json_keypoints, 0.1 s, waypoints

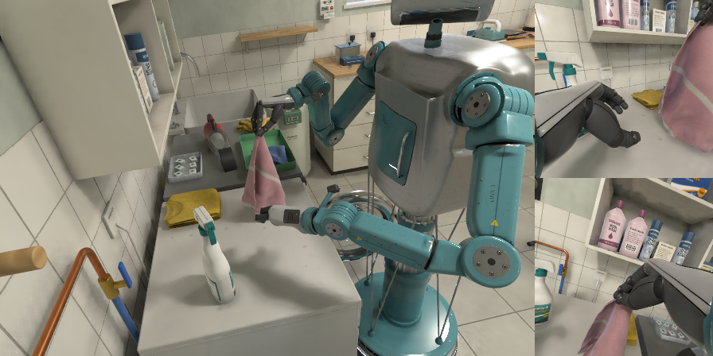R 496 -91 1162, 53 36 -77, 85 -23 48, 0, tips 13 44 124, 22 48 125, 3 49 127. L 501 93 983, 16 -71 -69, -94 10 -32, 50, tips 15 -15 124, 21 -79 125, 4 -80 126. Base. Camera 584 782 1555, -9 -84 -53, -98 17 -10
{"right": {"points": [433.2, -134.7, 1254.1, 488.0, -89.1, 1157.0, 505.0, -93.6, 1166.5], "thumb": [13.2, 44.5, 123.8], "index": [21.9, 47.9, 124.9], "middle": [3.5, 48.9, 126.7]}, "left": {"points": [482.4, 178.0, 1065.6, 468.6, 96.8, 971.5, 534.3, 89.6, 994.1], "thumb": [14.9, -14.6, 124.1], "index": [21.1, -79.1, 125.4], "middle": [4.3, -79.5, 125.7]}, "base": [0.0, 0.0, 0.000]}

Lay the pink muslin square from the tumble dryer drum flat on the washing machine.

{"right": {"thumb": [19.4, 75.1, 107.0], "index": [18.3, 27.2, 113.6], "middle": [5.0, 35.4, 118.2]}, "left": {"points": [489.7, 164.5, 1038.0, 478.1, 64.5, 963.9, 546.0, 69.0, 980.3], "thumb": [15.0, -14.3, 124.1], "index": [21.0, -79.3, 125.4], "middle": [4.4, -79.1, 125.6]}, "base": [0.6, 0.0, 0.000]}
